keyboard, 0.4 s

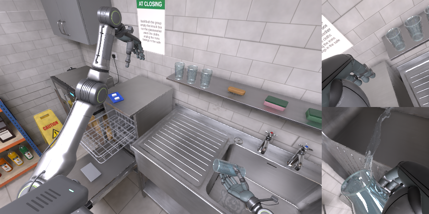R 386 782 468, -34 -48 81, -17 88 45, 63, tips 18 16 148, 25 97 149, 4 97 149, -15 95 144, -33 93 130. L -144 282 815, 0 100 0, -49 0 -87, 114, tips 18 13 147, 25 -124 148, 5 -124 149, -15 -125 145, -33 -123 122. Camera 913, 0 59 81, 100 1 0

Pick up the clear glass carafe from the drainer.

R> d12 r7 s2 i2 j13 x15
